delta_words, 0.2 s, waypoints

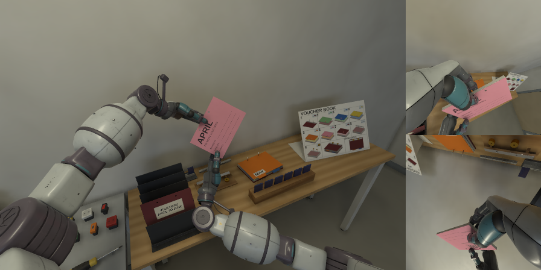R 4 507 614, 23 -85 47, -5 48 88, 15, tips 22 39 153, 34 72 155, 9 75 154. L -38 379 682, 87 47 -14, 11 -46 -88, 3, tips 21 -46 153, 33 -68 155, 9 -69 153. Base. Camera 822, -6 55 83, 99 10 0

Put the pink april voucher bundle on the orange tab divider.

R right 1 up 4 away 2 close 9t500505500i500494500m500495500 L up 1 tipaway 0 close 3t504470487i497515494m499512494 B500500500
